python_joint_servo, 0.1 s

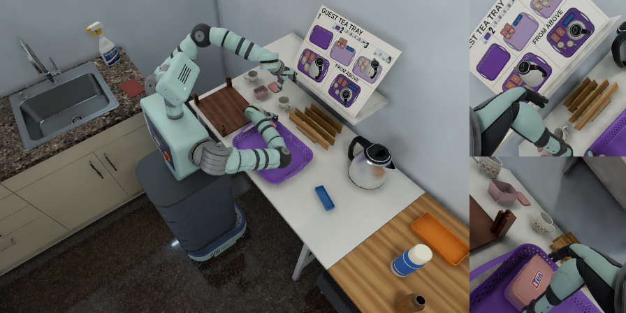R joints 64 30 -68 104 60 -104 114, 485 -16 73, 0 0 -100, 100 3 0, 81, tips 13 -12 102, 17 91 103, 3 92 104. L joints 140 23 -117 75 -88 64 -122, 550 -71 352, 0 0 -100, -100 0 0, 80, tips 13 7 104, 18 -86 105, 3 -85 105. Torso joints 262. Base. Camera -168 -834 1318, 26 50 -83, 82 -56 -8
right.servo_j([1.109, 0.523, -1.182, 1.815, 1.039, -1.812, 1.981])
right.gripper.move(0.081)
right.move_thumb(0.013, -0.012, 0.102)
right.move_index(0.017, 0.091, 0.103)
right.move_middle(0.003, 0.092, 0.104)
left.servo_j([2.444, 0.395, -2.041, 1.316, -1.544, 1.120, -2.137])
left.gripper.move(0.080)
left.move_thumb(0.013, 0.007, 0.104)
left.move_index(0.018, -0.086, 0.105)
left.move_middle(0.003, -0.085, 0.105)
torso.move(0.262)
base.move(0.000, 0.000, 0.000)

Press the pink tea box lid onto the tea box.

right.servo_j([1.109, 0.522, -1.183, 1.814, 1.039, -1.812, 1.981])
right.move_thumb(0.013, -0.007, 0.104)
right.move_index(0.017, 0.082, 0.105)
right.move_middle(0.003, 0.084, 0.105)
left.gripper.move(0.079)
left.move_middle(0.003, -0.086, 0.105)
